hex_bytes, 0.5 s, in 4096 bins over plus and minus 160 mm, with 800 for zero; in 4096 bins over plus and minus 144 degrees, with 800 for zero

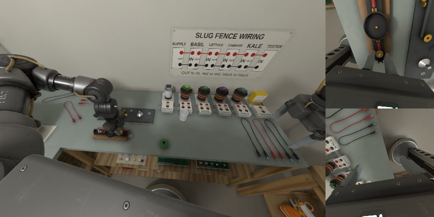R 436 342 202, 0 100 0, -18 0 -98, 110. L -245 556 320, 0 100 0, 40 0 92, 27. Base. Camera 613, 0 75 66, 100 0 0

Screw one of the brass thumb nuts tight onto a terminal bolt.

8008008008008008000007FC7FB860802800579FFF800800800
